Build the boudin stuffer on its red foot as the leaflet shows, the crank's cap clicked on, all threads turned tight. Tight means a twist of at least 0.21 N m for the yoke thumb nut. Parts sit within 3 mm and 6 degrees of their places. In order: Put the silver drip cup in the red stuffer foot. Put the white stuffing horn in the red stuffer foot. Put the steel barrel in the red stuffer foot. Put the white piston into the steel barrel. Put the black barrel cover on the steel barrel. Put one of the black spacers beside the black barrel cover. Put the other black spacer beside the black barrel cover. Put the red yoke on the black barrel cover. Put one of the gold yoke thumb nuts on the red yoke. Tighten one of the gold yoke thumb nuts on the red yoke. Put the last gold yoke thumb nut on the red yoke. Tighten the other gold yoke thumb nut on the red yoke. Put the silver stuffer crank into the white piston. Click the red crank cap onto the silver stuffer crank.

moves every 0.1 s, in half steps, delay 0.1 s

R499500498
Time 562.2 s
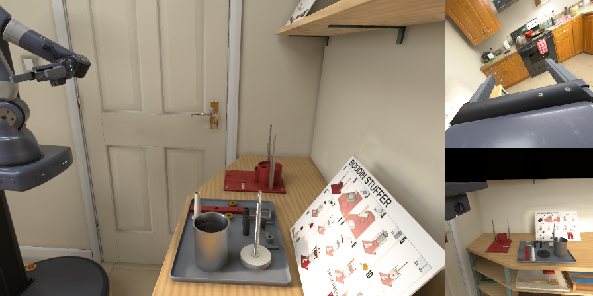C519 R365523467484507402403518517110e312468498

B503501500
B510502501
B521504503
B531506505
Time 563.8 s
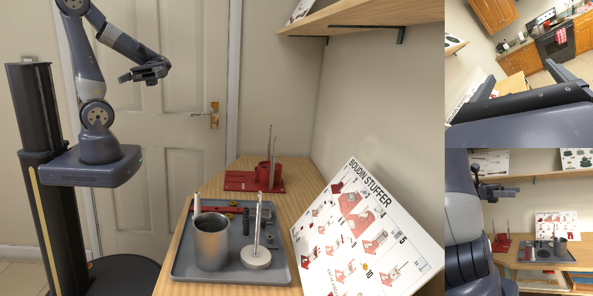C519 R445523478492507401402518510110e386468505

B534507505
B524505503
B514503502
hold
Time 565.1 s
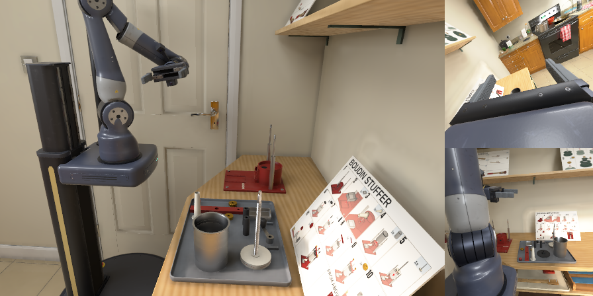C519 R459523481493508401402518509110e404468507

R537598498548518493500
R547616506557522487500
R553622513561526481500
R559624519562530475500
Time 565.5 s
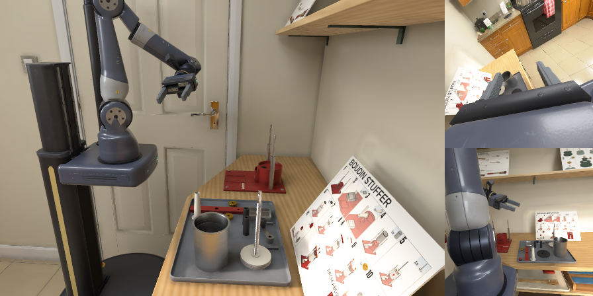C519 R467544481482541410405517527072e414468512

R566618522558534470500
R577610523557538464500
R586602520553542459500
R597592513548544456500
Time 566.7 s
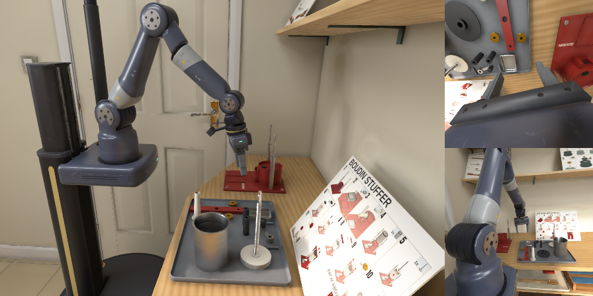C519 R524599477517599496488506599072e457483495

R531564454504524482500
R517552477502512491500
R509538495
R501520502
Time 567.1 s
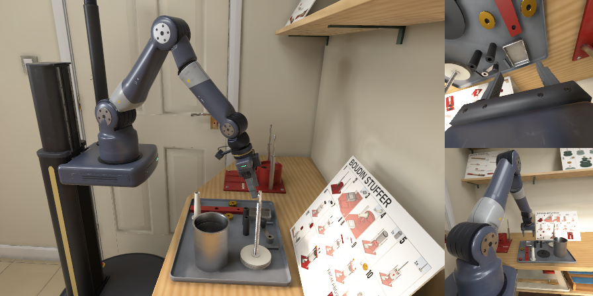C519 R535613464533594495514500599072e467492486

hold
hold
hold
hold
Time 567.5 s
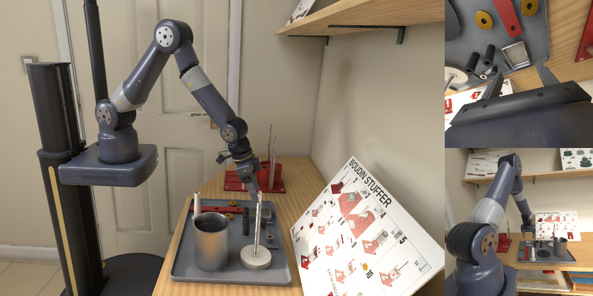C519 R536616464534594495514500599072e468494486

hold
hold
hold
R498498501
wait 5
R499510498500498500500
R501524498500496500500
R503538497498492501500
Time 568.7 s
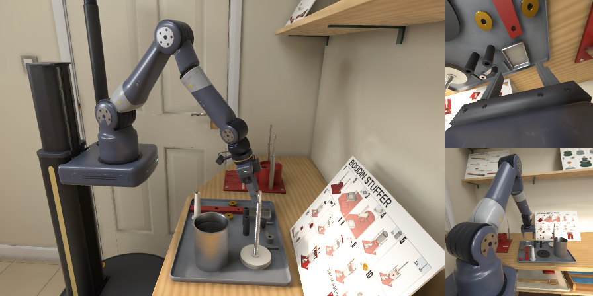C519 R536618464534594496513500599072e469494486

R507546496498492499500
R510550497500494500500
R512546497
R510534497
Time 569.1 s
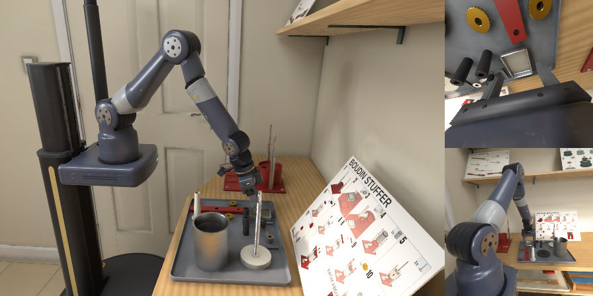C519 R538628464534594497508500600072e474501483

R506522500
R502510501
hold
hold
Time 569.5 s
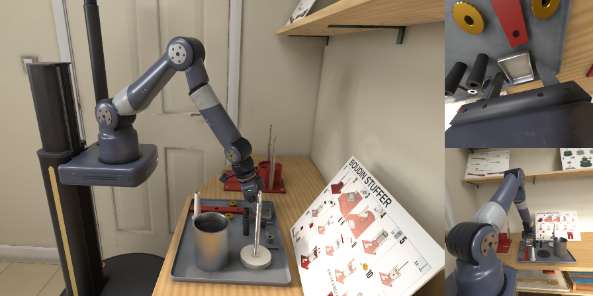C519 R540633464534594497508500600072e477505482

R498498499499500498460
R498498499499500498460
R498498501500500500460
R500498500500500500460
R500498500500500500490
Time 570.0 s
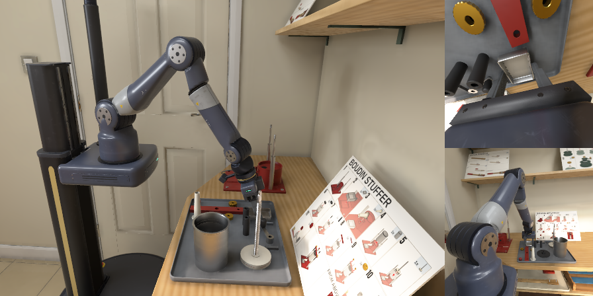C519 R539633464534594497508500600055e477505482

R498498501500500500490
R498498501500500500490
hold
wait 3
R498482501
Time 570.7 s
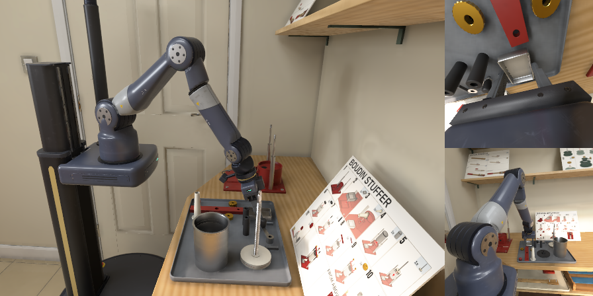C519 R540632464534594497508500600055e477505482

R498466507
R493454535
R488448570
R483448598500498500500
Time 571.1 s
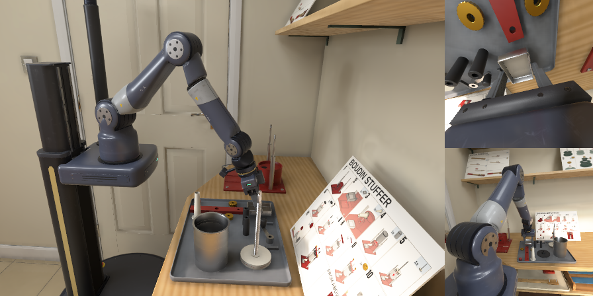C519 R540628465534594497508500600056e475501485

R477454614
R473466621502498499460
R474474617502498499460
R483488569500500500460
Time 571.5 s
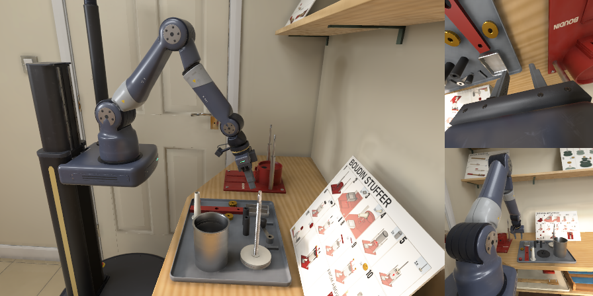C519 R535617490534594497507500600040e469491499

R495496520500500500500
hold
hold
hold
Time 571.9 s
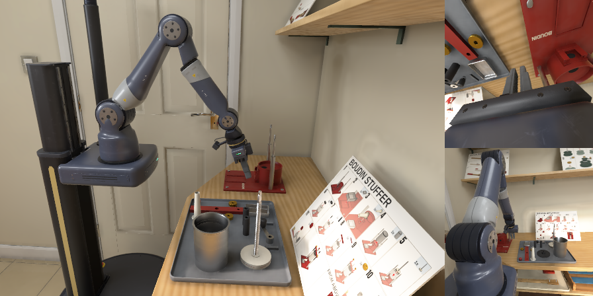C519 R533615499534594497507501600004e467489504

R498502486
R499508467500502500540
R503516435500502500540
R505522410500504500540
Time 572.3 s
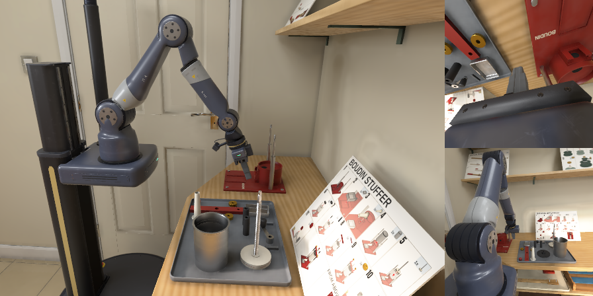C519 R533616497534594497507501600000e468489502

R504524399500504500540
R503522404500504500540
R503518427500504500540
R500512454500502500540
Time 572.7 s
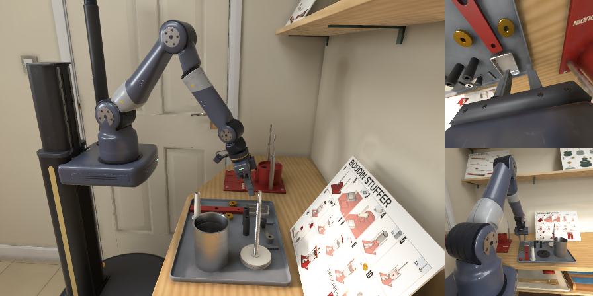C519 R534621475534594496510500600038e471495491

R499504480500500500535
hold
hold
hold
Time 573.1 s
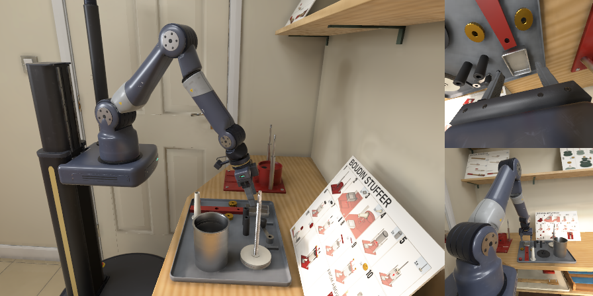C519 R535623469534594497511500599074e471496487

hold
hold
hold
R503510497
R509522495
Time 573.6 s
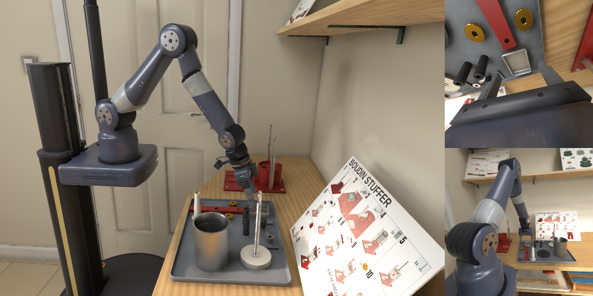C519 R535623469534594497511500599082e471496487

R514536496500502500500
R514542498
R512536499
R508522498
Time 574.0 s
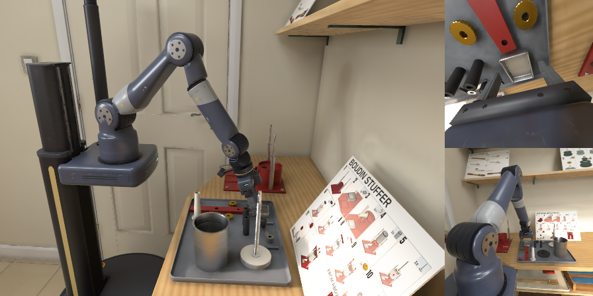C519 R538632469534594496512500599082e476502485

hold
R500502500
hold
R498498501499500498460
R498498501499500498460
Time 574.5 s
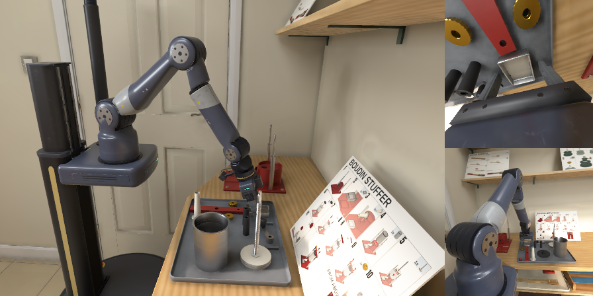C519 R539634468534594496512500599082e478505485

R498498501500500500460
R498500501500500500460
R498498501500500500460
R498498501500500500460
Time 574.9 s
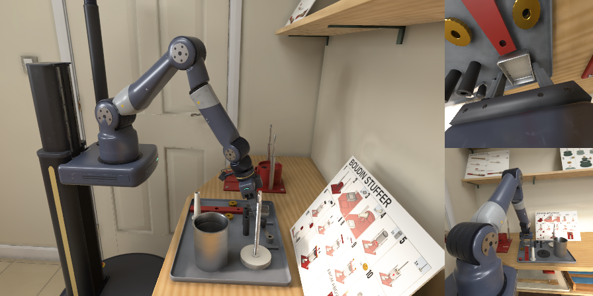C519 R539634469534594496512500599056e478505485

R498498501500500500490
R498500501500500500490
R498498499500500500490
hold
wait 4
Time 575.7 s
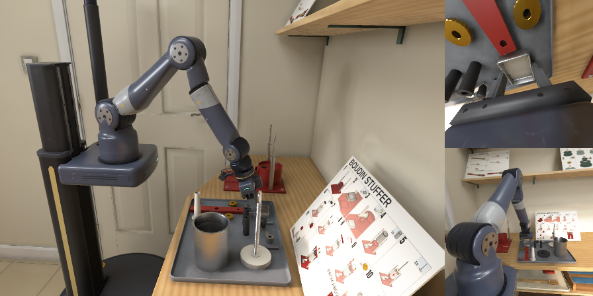C519 R539634468534594496512500599055e478505485

R498484501
R498468507
R491458536
R485458566500498500500
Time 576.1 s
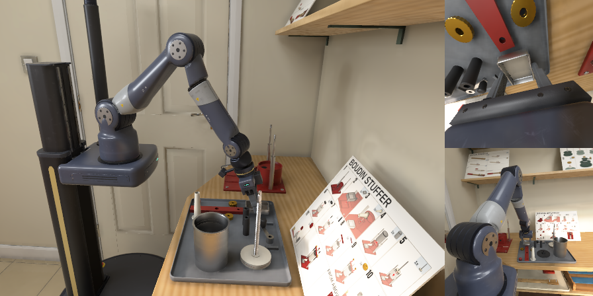C519 R538629470534594496512500599055e477503486

R479454593
R475452608500496500500
R473456615
R472462619502496499500
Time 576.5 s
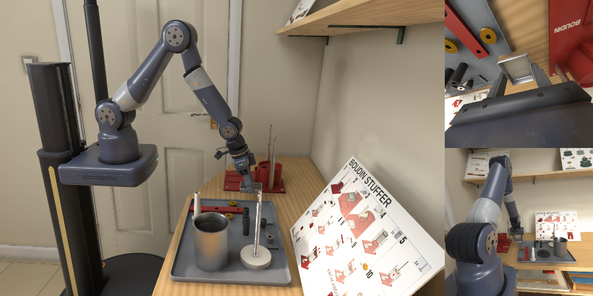C519 R534620491534594496510501600055e471493498

R474476619502496499500
R473488621
R473510615500498500500
R475528600502498499500
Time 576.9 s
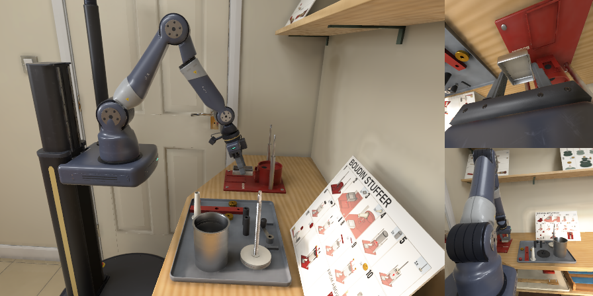C519 R528616516535594497508501600055e465487513

R479540576502498499500
R482544555
R489540530
R495532512
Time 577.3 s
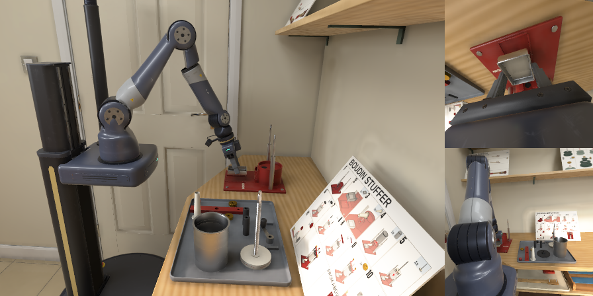C519 R524624532535594497506501600055e469491524

R496518501
hold
hold
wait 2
R499498498
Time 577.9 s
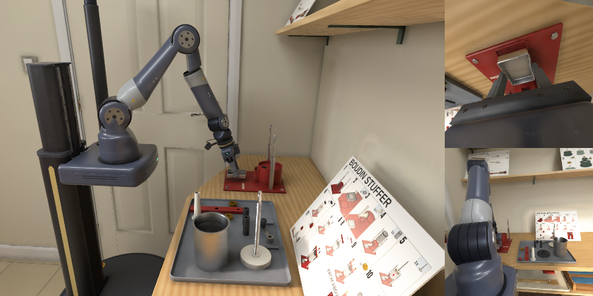C519 R524628532535594497507500600055e472494526

R501498496
hold
hold
hold
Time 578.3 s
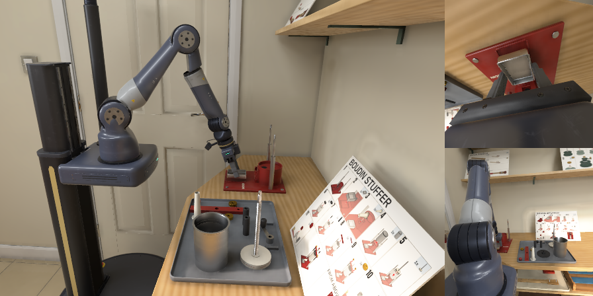C519 R524628532535594497507500600055e472494525

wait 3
R495504497496500499500
R495508497491498496500
R498508499491498496500
R500506500493500496500
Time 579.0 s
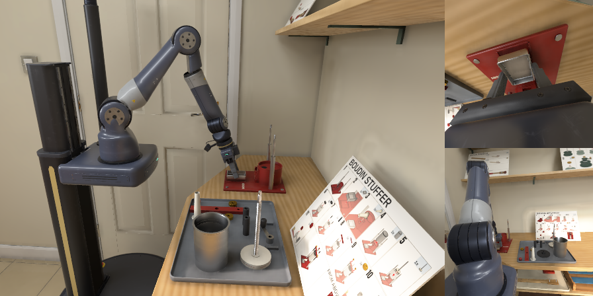C519 R523629532537593494506505600055e472495527

R499504498
R498504499498500499500
R498502501
R497500503
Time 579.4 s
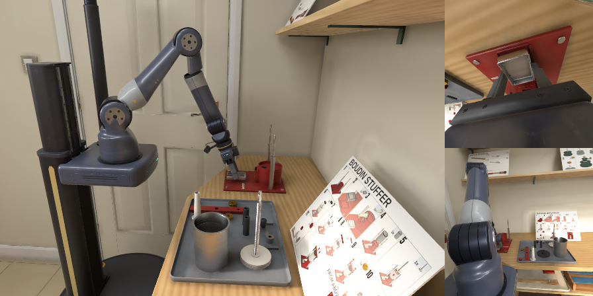C519 R524630532538592491506508600055e473497528

R494500502
R494500502502500499500
R496502501505500503500
R499504498510500506500
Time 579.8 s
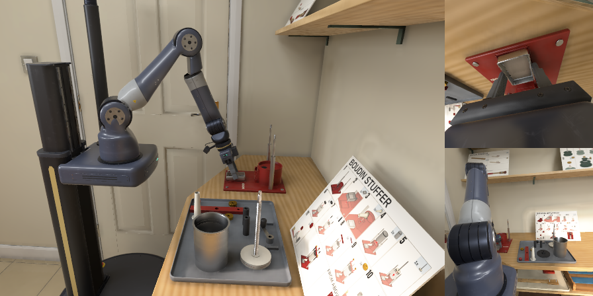C519 R523631532538592491506507600055e473497529

R499506498510500506500
R501504498507500504500
hold
R499502498
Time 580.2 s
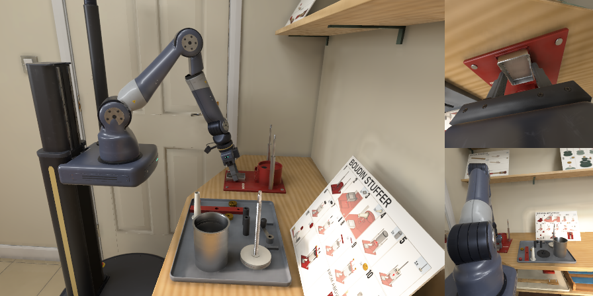C519 R523632532534594497506501600055e474497526

hold
hold
R498502499500500500514
hold
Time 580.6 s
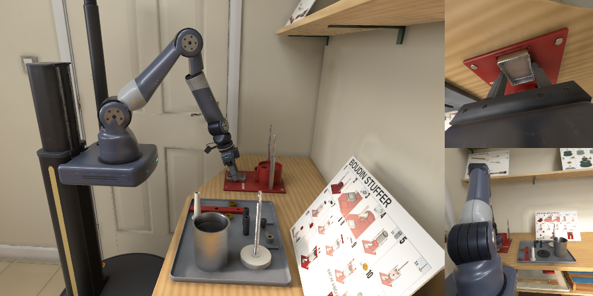C519 R523632532534594497506501600056e474497526

hold
hold
R496490499
R490474501
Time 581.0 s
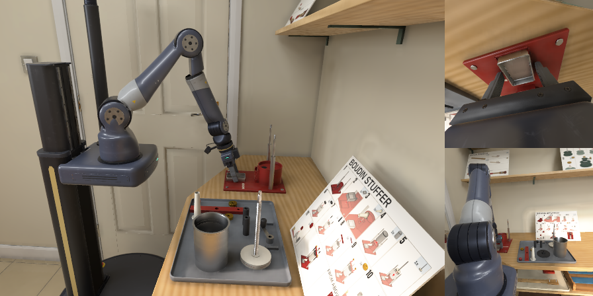C519 R523632532534594497506501600069e475497526

R486458487501506502500
R484444463499514502500
R477434438499528502479
R461428417497546503500
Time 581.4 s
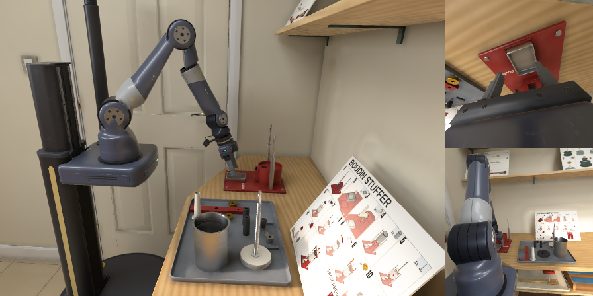C519 R521624529533594495511501599069e468491523

R441430404494562502500
R423442405494570500500
R410458404491576496500
R404472398488578493500
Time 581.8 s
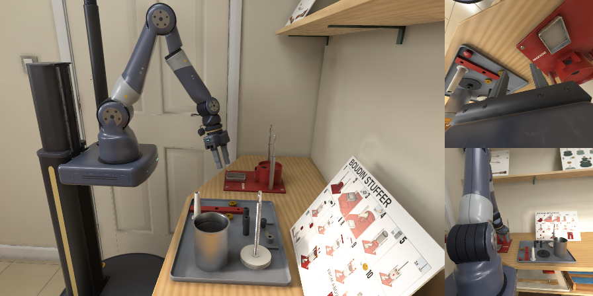C519 R507609507526594477557504582048e454480516

R413480391487572489500
R423484382486568485500
R436488387486556487500
R451492403489540489500
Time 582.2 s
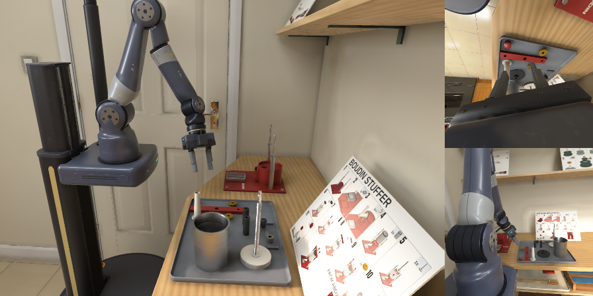C519 R489604483517589458591503542048e445475510

R471504429494524491500
R488524462497510497500
R500528485
hold
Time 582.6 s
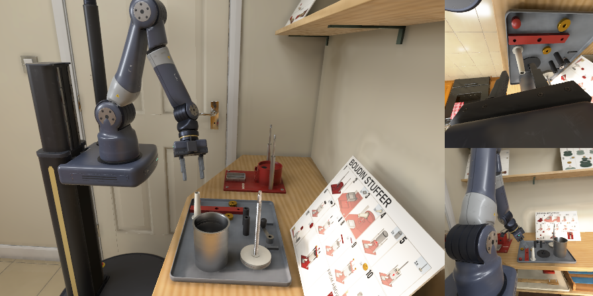C519 R484606471514587452596500528048e446476504

R499502498
hold
hold
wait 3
R502510493
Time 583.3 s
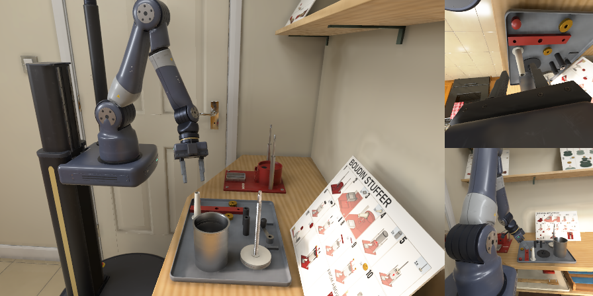C519 R484608470514586452596500528048e449477503

R504524484
R508538475
R509546471
R508550469
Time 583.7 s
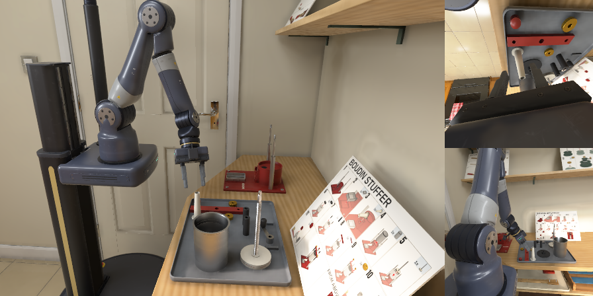C519 R485613467514586452596500529048e455480500

R509550471500500500500
R507550471
R505546474
R503536481
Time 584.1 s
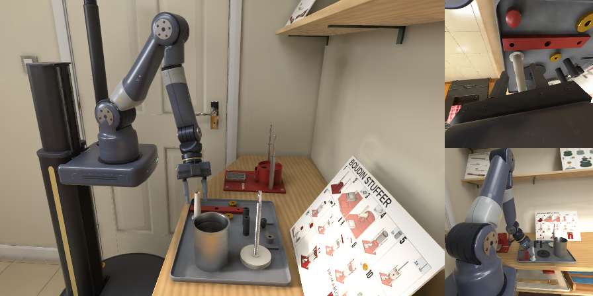C519 R487624461514586452596500528048e466490493

R503522487500500500500
R500510494
R499502498
hold
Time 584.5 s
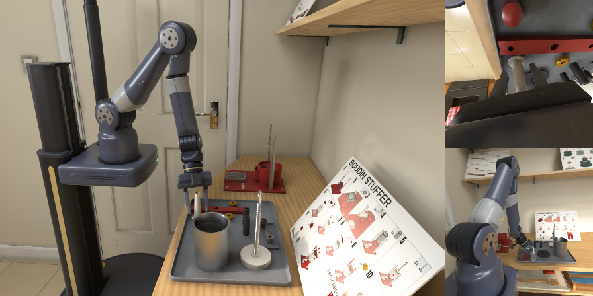C519 R488630458514586452596501528048e471495489

R500498500500500500465
hold
hold
hold
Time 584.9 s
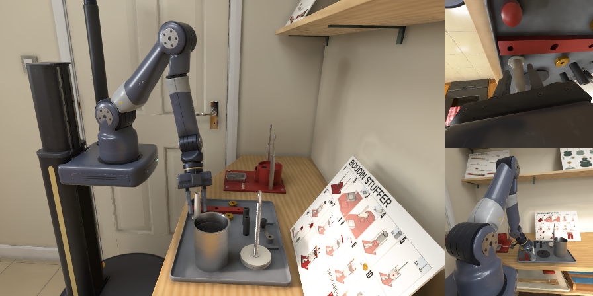C519 R488630458514586452596501528032e471495489

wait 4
R498500499500500500490
R498498499
R500484500500498500500
R503470505499494502500
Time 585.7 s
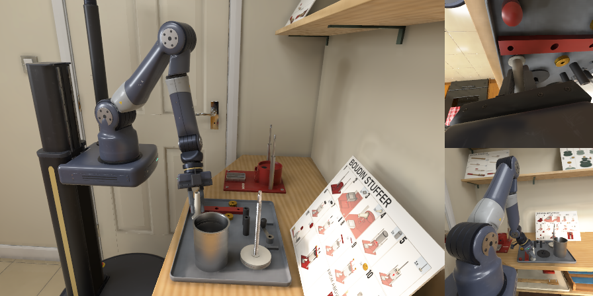C519 R488630458514586452596501528020e470495489

R512460522498474507500
R522458535497454513500
R531458546495438518500
R533462547491428519500
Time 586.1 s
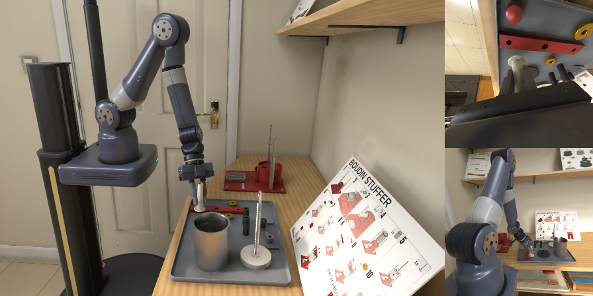C519 R491622462518587453589506546020e464488494

R533468547489424520500
R531474546486424518500
R530478544484426517500
R530480544481424515500
